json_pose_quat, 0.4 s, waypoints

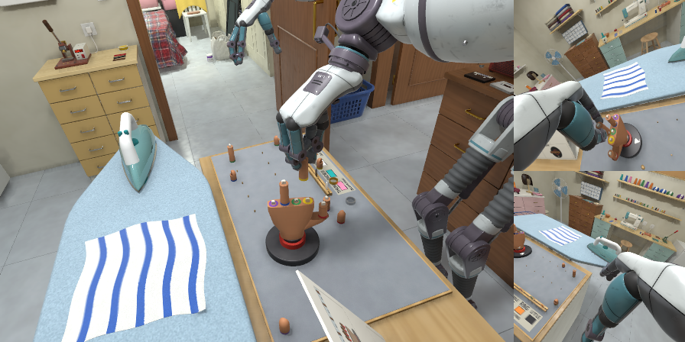R 661 -364 266, -6 25 -97, 97 24 0, 119, tips 21 -14 152, 30 130 154, 6 130 154. L 711 203 234, 3 -1 -100, -91 -42 -3, 3, tips 21 -40 152, 24 -72 155, 9 -55 79. Camera 873 660 573, -13 -79 -60, -97 23 -10
{"right": {"position": [0.661, -0.364, 0.266], "rotation": [0.104, -0.612, -0.780, -0.080], "gripper": 0.119, "thumb": [0.021, -0.014, 0.152], "index": [0.030, 0.130, 0.154], "middle": [0.006, 0.130, 0.154]}, "left": {"position": [0.711, 0.203, 0.234], "rotation": [0.006, -0.842, 0.539, -0.016], "gripper": 0.003, "thumb": [0.021, -0.040, 0.152], "index": [0.024, -0.072, 0.155], "middle": [0.009, -0.055, 0.079]}}

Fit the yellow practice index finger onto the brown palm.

{"right": {"position": [0.662, -0.363, 0.268], "rotation": [0.099, -0.617, -0.777, -0.080], "thumb": [0.021, -0.013, 0.152], "middle": [0.006, 0.130, 0.155]}, "left": {"position": [0.703, 0.213, 0.200], "rotation": [0.010, -0.872, 0.490, -0.007], "gripper": 0.000, "thumb": [0.025, -0.062, 0.145], "index": [0.028, -0.050, 0.146]}}
